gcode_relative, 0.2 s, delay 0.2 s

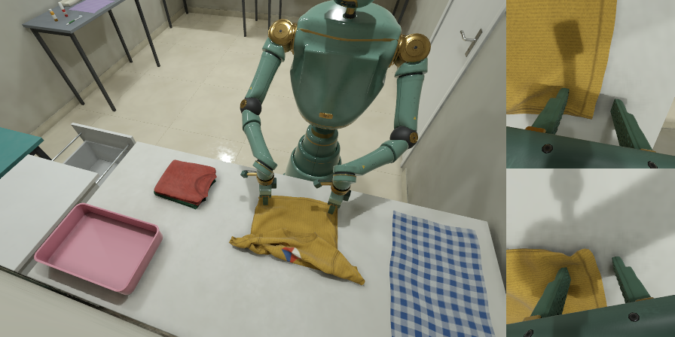R 531 -166 14, 1 1 -100, -95 -30 -1, 56. L 488 114 14, 0 1 -100, -100 10 0, 56. Base. Camera 1112 9 964, -58 -23 -78, -32 95 -3

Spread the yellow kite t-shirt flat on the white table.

T1 G91 G1 X-0.1 Y0.5 Z-1.2 A0.1 B-0.2 C0.1 S57.4
T2 G91 G1 X0.0 Y-0.1 Z-1.1 A0.1 B0.1 C-0.1 S58.0
